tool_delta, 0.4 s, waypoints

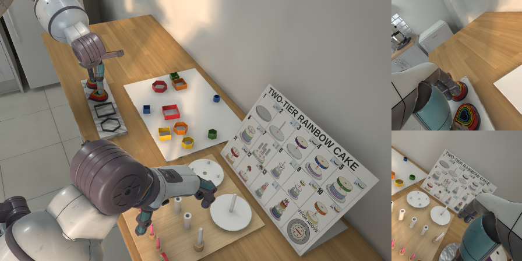R -14 583 352, 0 100 0, 84 0 54, 119, tips 21 -14 152, 30 130 154, 6 130 155. L -340 763 1019, -1 100 1, 43 2 -90, 67, tips 21 -14 153, 34 -101 155, 9 -102 154. Base. Camera 1711, 4 70 71, 100 -6 0

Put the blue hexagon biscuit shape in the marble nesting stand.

R500500500t500500500i500500500 L500500500500500500508t501519501i493479501m498538467
